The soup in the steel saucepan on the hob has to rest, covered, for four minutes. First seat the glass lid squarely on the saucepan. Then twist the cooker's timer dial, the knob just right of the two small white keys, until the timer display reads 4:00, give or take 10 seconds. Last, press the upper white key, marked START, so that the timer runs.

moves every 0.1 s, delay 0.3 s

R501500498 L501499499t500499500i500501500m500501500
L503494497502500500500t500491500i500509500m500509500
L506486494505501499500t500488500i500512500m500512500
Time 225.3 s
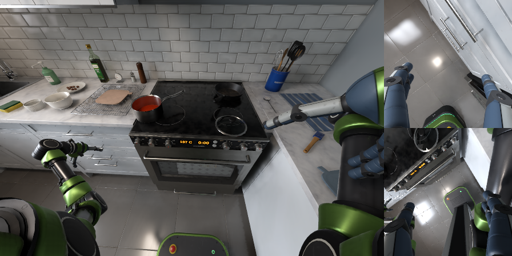C545 R554543283494596527584519450126t500425646i512574647m488574647e610548312 L340670360480595522571499570126t500575645i512426647m488426647e402639281

L512473491510503499500t500489500i500511500m500511500
L520459489514505498500t500489500i500511500m500511500
L528449490516507499500t500489500i500511500m500511500
L536444493516509500500t500489500i500511500m500511500
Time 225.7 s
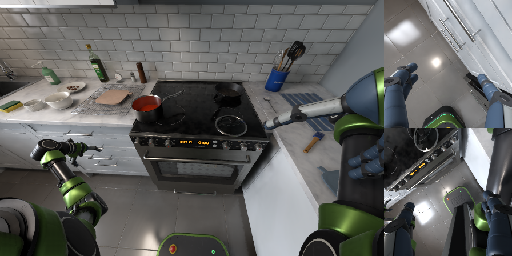C545 R554543283494596527584519450126t500425646i512574647m488574647e610548312 L341668359481595525572496570112t500565646i512436647m488436647e402640280

L542444497514511501500t500489500i500511500m500511500
L546445501513512502500t500489500i500511500m500511500
L550449504512513503500t500499500i500501500m500501500
L552451506511514503500t500491499i500507499m500507499
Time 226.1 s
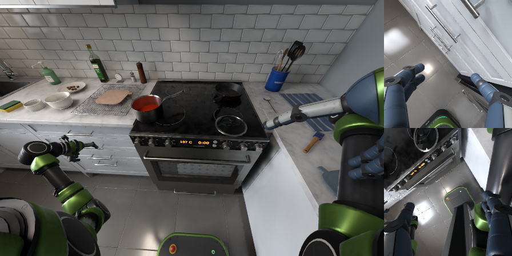C545 R554543283494596527584519450126t500425646i512574647m488574647e610548312 L350652357484589543577484562086t500552646i512449647m488449647e405644275

L555454506510514504500t500496500i500504500m500504500
L557456507508514504500t500496500
L559460507508515504500t500491499i500508500m500508500
L560462507507515504500t500499500i500501500m500501500
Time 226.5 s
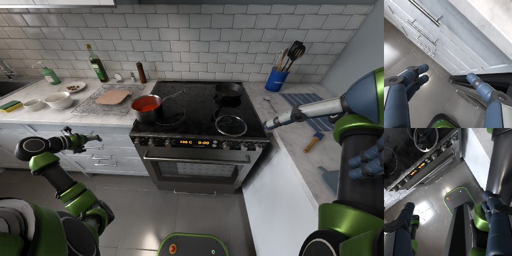C545 R554543283494596527584519450126t500425646i512574647m488574647e610548312 L366634358488582556586480547069t500543646i512457647m488457647e409646274

L561465506507515504500
L563467506506515503500t500504500
L564469505506515503500
L566472505506515503500
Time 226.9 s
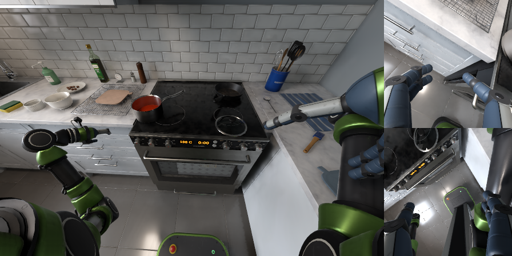C545 R554543283494596527584519450126t500425646i512574647m488574647e610548312 L386621361494576565593481531059t500538645i512462647m488462647e412646277

L567474504505516503500
L568477503505516502500
R500499499 L568479501504516502500
L568481500504516502500
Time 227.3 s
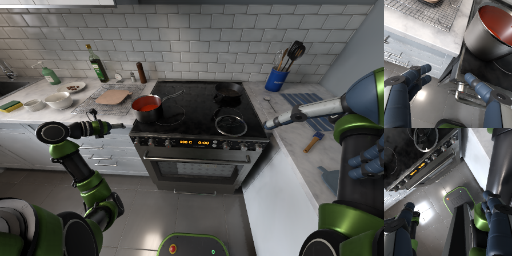C545 R554543283494596527584519450126t500425646i512574647m488574647e610548312 L408611363502571570598484514063t500541645i512460647m488460647e416646282

L569483500503516501500
L569485499503516501500
L570488499503515501500
L570490498502515500500
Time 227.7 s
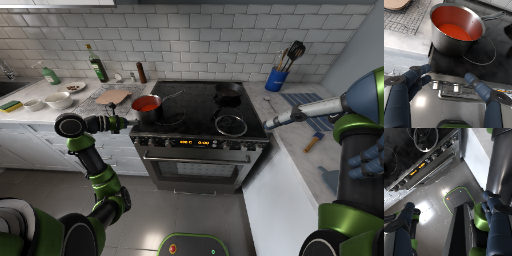C545 R554543283494596527584519450126t500425646i512574647m488574647e610548312 L430604364513568572599486495063t500541645i512460647m488460647e422645288

L570492498501515500500
L570494499501515500500
L570497500500515500500
L571499500500514500500
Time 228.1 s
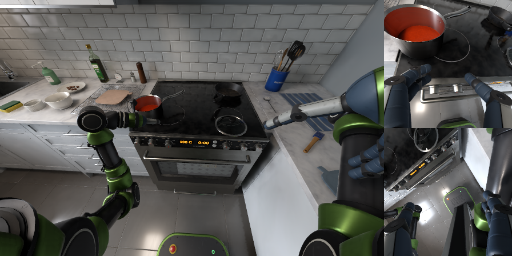C545 R554543283494596527584519450126t500425646i512574647m488574647e610548312 L454600364525567570597488478063t500541645i512460647m488460647e431644293

L571501501499514500500
L571502502499513500500
L571503503499512501500
L571505504500511501500
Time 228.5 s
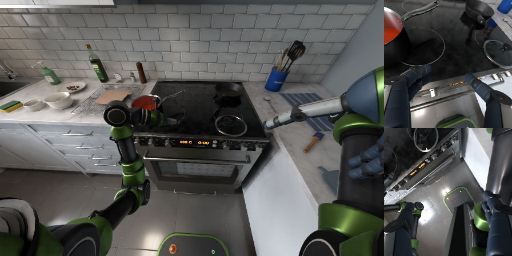C545 R554543283494596527584519450126t500425646i512574647m488574647e610548312 L478600364535567565592488462063t500541645i512460647m488460647e442642297

L570505505500510502500
L570505506501509502500
L570503506502508503500
L571502506502507504500
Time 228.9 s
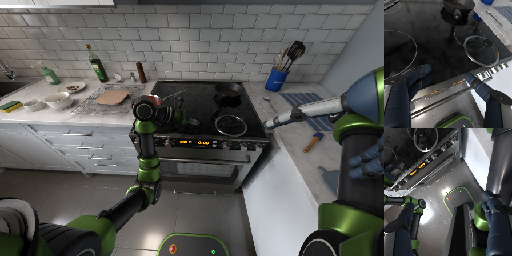C545 R553543283494596527584519450126t500425646i512574647m488574647e609548312 L502601365543568559586489450063t500541645i512460647m488460647e454641299

L569499505504506504500
L566497504504505504500
L555495502504504503500
L542494501504503502500
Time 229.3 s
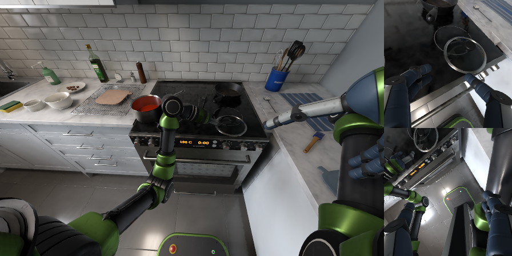C545 R553543283494596527584519450126t500425646i512574647m488574647e609548312 L525602367545569556582493443063t500541645i512460647m488460647e466637301

L526495500503502501500
L513497499
hold
hold
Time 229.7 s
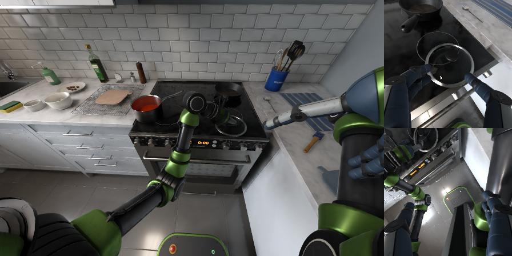C545 R553543283494596527584520450126t500425646i512574647m488574647e609548312 L542602368545569557579498439063t500541645i512460647m488460647e478632302

hold
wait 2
L498498499
L497498498
hold
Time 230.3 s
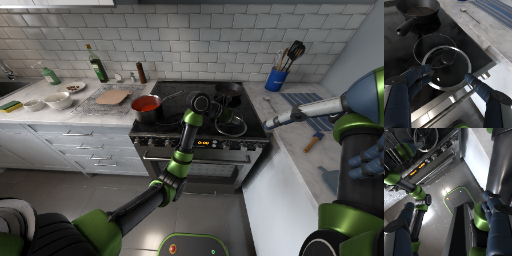C545 R553543283494596527584520450126t500425646i512574647m488574647e609548312 L546601368546568557579500438063t500541645i512460647m488460647e480631301

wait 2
L500500500t500499500i500501500m500501500
L504504505t500497500i500502500m500502500
L509510511t500492499i500506499m500506499
L516517519t500497500i500503500m500503500
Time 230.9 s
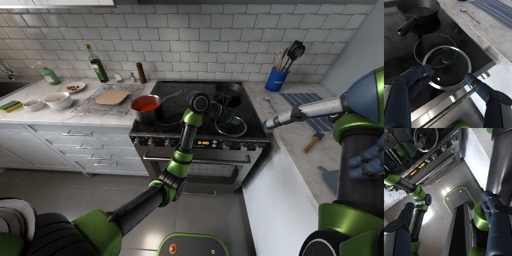C545 R553543283494596527584520450126t500425646i512574647m488574647e609548312 L545601368546568557579500438063t500541645i512460647m488460647e480631301

L521522524t500498500i500503500m500503500
L521523525t500496500i500503500m500503500
L518522522t500500501i500500501m500500501
L514519518i500500501m500500501
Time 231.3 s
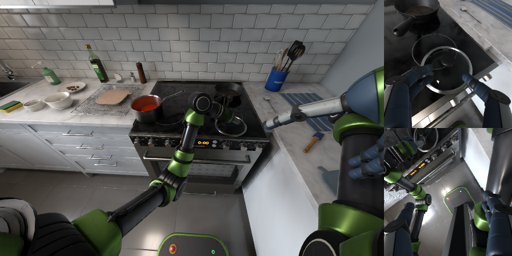C545 R553543283494596527584520450126t500425646i512574647m488574647e609548312 L548604371546568557579499438054t500536645i512464646m488464646e480631302

L511516513i500499500m500499500
L506510508i500501500m500501500
hold
hold
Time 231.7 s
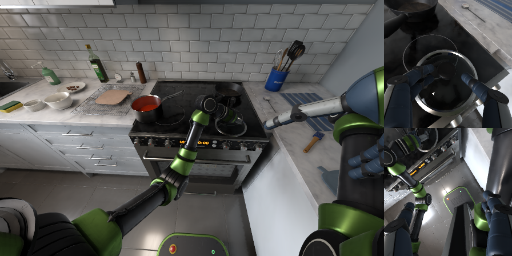C545 R553543283494596527584520450126t500425646i512574647m488574647e609548312 L555611379545568557579500438053t500535646i512465647m488465647e482629302

Lt500495500i500504500m500504500
L499499499t500487500i500513500m500513500
Lt500487500
Lt500488499i500512499m500513499
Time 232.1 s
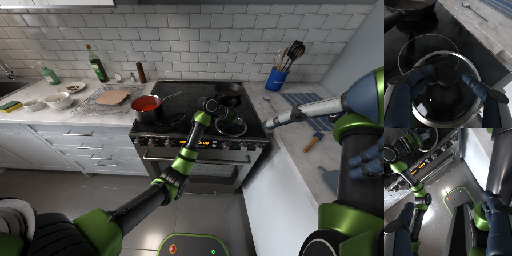C545 R553543283494596527584520450126t500425646i512574647m488574647e609548312 L557614382546568557579499438053t500536646i512466647m488466647e482629302

Lt500499499m500507499
L499501499500500500500i500501500m500508499
hold
Lm500507499
